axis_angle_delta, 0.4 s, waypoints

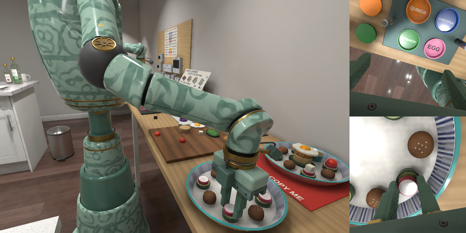R 230 -639 35, 0 1 -100, 2 -100 -1, 29. L 307 353 192, 0 0 -100, 0 -100 0, 110. Base. Camera -33 -863 357, 42 85 -32, 90 -44 2

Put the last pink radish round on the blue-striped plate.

right position: 0.0 0.0 0.1; gripper: 4.4
left position: 0.0 0.0 0.0
base: 0.0 0.0 0.0
